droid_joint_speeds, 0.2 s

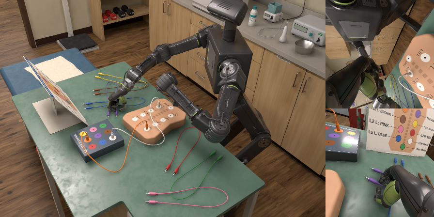R joints 67 6 -74 68 40 -59 69, 607 93 896, -1 33 -94, 100 4 0, 5, tips 18 30 106, 19 57 108, 6 43 74, -10 40 66, -22 39 60. L joints 54 65 -38 119 129 -74 -109, 365 148 1088, 44 -59 -68, 80 60 -1, 12, tips 18 -28 106, 18 -66 107, 7 -44 74, -10 -41 66, -21 -39 60. Torso joints 431. Base. Camera 474 1443 1989, -7 -78 -62, -100 8 1

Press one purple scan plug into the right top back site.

[0.00, 0.00, 0.00, 0.00, 0.00, 0.00, 0.00, 0.95, 0.000, 0.000, 0.000, 0.001, -0.016, -0.003, 0.000, 0.000, 0.000, 0.000, 0.000, 0.000, 0.000, 0.000, 0.000, 0.00, 0.00, 0.00, 0.00, 0.00, 0.00, 0.00, 0.87, 0.000, 0.000, 0.000, 0.000, 0.000, 0.000, 0.000, 0.000, 0.000, 0.000, 0.000, 0.000, 0.000, 0.000, 0.000, 0.000, 0.000, 0.000, 0.00]
